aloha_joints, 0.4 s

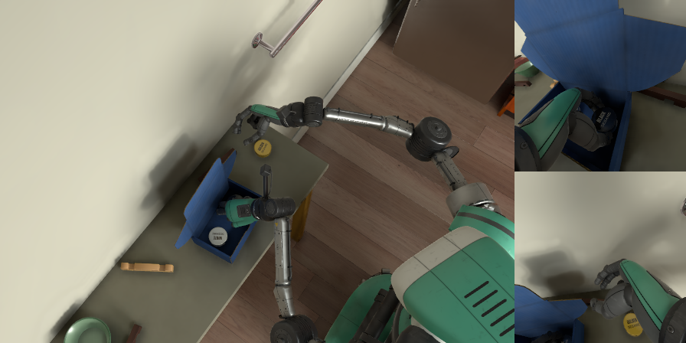R joints 91 41 -64 77 70 -48 72, 738 -130 183, 25 72 -65, 94 -33 -1, 27, tips 15 26 124, 24 68 125, 6 68 126, -10 40 66, -21 39 60. L joints 70 6 -52 79 7 -95 96, 670 12 36, 30 -23 -93, -70 -72 -4, 47, tips 16 -17 124, 24 -79 125, 6 -78 125, -11 -43 56, -22 -42 51. Torso joints 180. Base. Camera 316 347 1456, 24 -30 -92, -82 -57 -3
[1.222, 0.112, -0.907, 1.385, 0.121, -1.658, 1.676, 0.49, 0.016, -0.017, 0.124, 0.024, -0.079, 0.125, 0.006, -0.078, 0.125, -0.011, -0.043, 0.056, -0.022, -0.042, 0.051, 1.590, 0.709, -1.109, 1.347, 1.214, -0.846, 1.256, 0.28, 0.015, 0.026, 0.124, 0.024, 0.068, 0.125, 0.006, 0.068, 0.126, -0.010, 0.040, 0.066, -0.021, 0.039, 0.060, 0.180, 0.000, 0.000, 0.000]

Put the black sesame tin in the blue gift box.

[1.207, 0.125, -0.936, 1.376, 0.124, -1.627, 1.704, 0.53, 0.016, -0.014, 0.124, 0.024, -0.082, 0.125, 0.006, -0.081, 0.125, -0.011, -0.043, 0.055, -0.022, -0.041, 0.051, 1.590, 0.709, -1.109, 1.346, 1.214, -0.846, 1.255, 0.28, 0.015, 0.026, 0.124, 0.024, 0.068, 0.125, 0.006, 0.067, 0.125, -0.010, 0.040, 0.066, -0.021, 0.039, 0.060, 0.180, 0.000, 0.000, 0.000]
